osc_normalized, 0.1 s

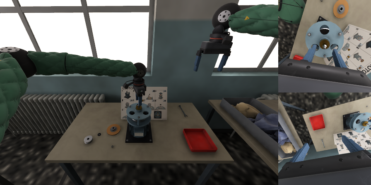R 663 -347 541, 0 0 -100, 0 100 0, 110. L 722 -1 303, 0 0 -100, 96 28 0, 54. Base. Head 0 30. Camera 154 -5 705, 86 0 -51, 0 -100 0

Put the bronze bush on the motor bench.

[0.000, 0.005, 0.001, 0.000, 0.000, 0.000, -1.00, -0.002, 0.003, -0.084, -0.001, 0.008, -0.006, 0.01, 0.000, 0.000, 0.000, 0.000, 0.000]
